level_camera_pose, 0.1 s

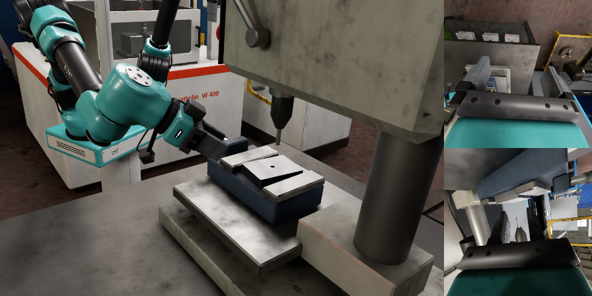R 3 311 662, 83 55 13, -13 -4 99, 32. L 25 138 1169, 0 100 0, 88 0 47, 94. Camera 520, 2 43 90, 100 -5 0
R501578416583555513487496599032 L506534542500600500588500547094

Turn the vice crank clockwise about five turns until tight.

R497576422580560501503495600056
